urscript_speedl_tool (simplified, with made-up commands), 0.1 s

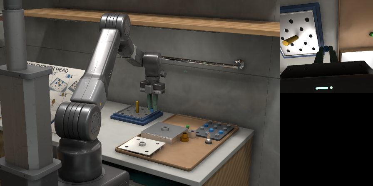R 63 599 1875, 0 100 0, 85 0 -53, 16. Base. Camera 677, 0 27 96, 100 -1 0

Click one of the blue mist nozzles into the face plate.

speedl(in_tool([0.021, -0.197, 0.031, 0.00, 0.00, 0.00]), a=5)
rq_move(255)
set_base([0.000, 0.000, 0.00])
